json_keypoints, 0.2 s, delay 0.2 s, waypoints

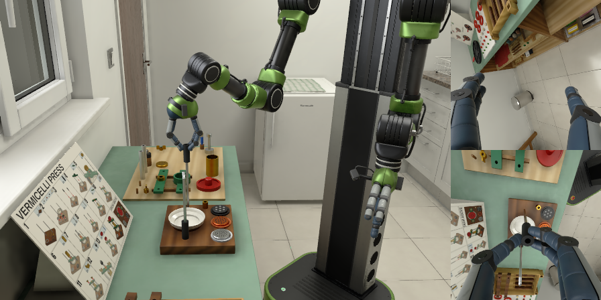R 639 -170 256, -1 6 -100, -88 47 4, 9, tips 0 -13 146, 12 12 146, -12 13 146. L 473 365 168, 67 24 -70, -66 -24 -71, 126, tips 0 75 145, 12 -74 147, -12 -74 147. Base. Camera 1292 731 683, -62 -69 -37, -74 67 1
{"right": {"points": [640.1, -176.8, 376.0, 651.7, -176.3, 255.7, 626.1, -162.8, 256.8], "thumb": [0.0, -13.2, 145.6], "index": [11.5, 12.3, 146.4], "middle": [-11.5, 13.4, 145.7]}, "left": {"points": [392.8, 335.7, 251.8, 424.9, 347.6, 115.5, 521.4, 382.1, 219.6], "thumb": [0.0, 75.1, 145.5], "index": [11.5, -74.0, 146.6], "middle": [-11.5, -73.9, 146.6]}, "base": [0.0, 0.0, 0.000]}

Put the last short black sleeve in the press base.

{"right": {"points": [619.9, -213.8, 313.5, 646.5, -177.0, 202.0, 628.8, -167.6, 202.7], "thumb": [0.0, -5.6, 142.3], "index": [11.5, 3.8, 143.4], "middle": [-11.5, 8.8, 144.0]}, "left": {"points": [392.7, 334.7, 252.0, 424.9, 346.7, 115.8, 521.4, 381.1, 220.0], "middle": [-11.5, -74.4, 146.8]}, "base": [-0.2, -0.1, 0.001]}
